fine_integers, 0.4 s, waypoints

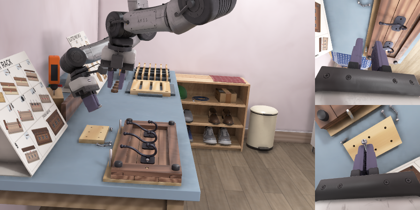R 105 -25 96, -46 26 -85, 34 93 10, 3. L 17 128 215, 9 -7 -99, -100 0 -9, 21. Base. Camera -96 1296 462, -1 -97 -25, -100 0 6
10493,-2507,9638,-4214,-25689,-2541,255,1735,12779,21518,-22024,22192,-1742,2066,0,0,0

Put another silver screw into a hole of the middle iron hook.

5472,1821,12455,-7003,-21184,-3880,0,1525,6535,19016,-21424,21557,-6560,2066,0,-17,0
